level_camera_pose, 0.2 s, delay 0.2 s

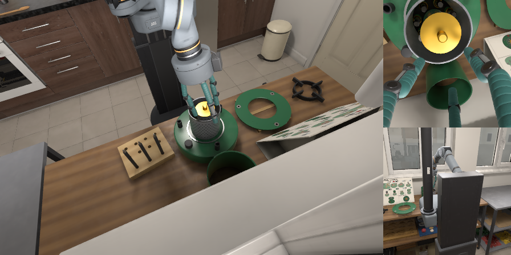R 14 462 386, 21 97 -13, 60 -3 80, 76. Base. Camera 687, -7 82 57, 100 9 0
R503615346521597487560497580076 B500500500

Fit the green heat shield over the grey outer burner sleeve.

R506616338517598487537506593040
